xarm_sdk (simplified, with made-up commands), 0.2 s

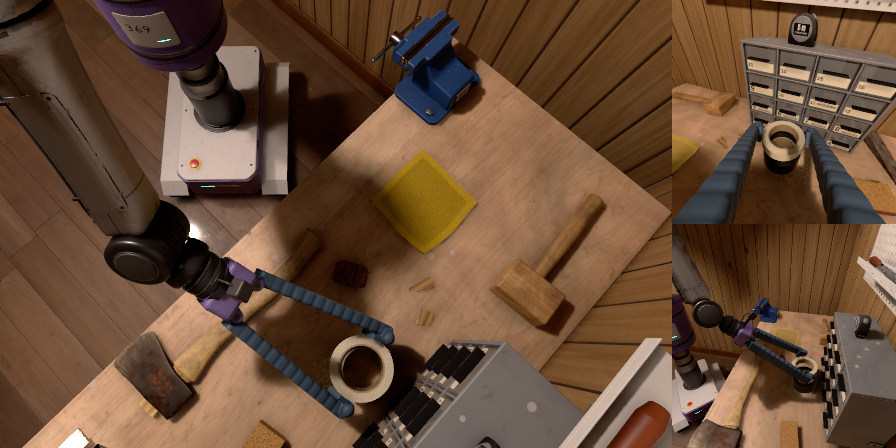R 903 483 122, 43 69 -58, 85 -53 0, 110. Camera 849 446 942, -24 0 -97, 1 100 -1
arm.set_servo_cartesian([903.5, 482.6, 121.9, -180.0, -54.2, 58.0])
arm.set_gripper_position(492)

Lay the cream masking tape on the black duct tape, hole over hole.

arm.set_servo_cartesian([906.4, 482.7, 112.9, -180.3, -54.4, 58.0])
arm.set_gripper_position(450)
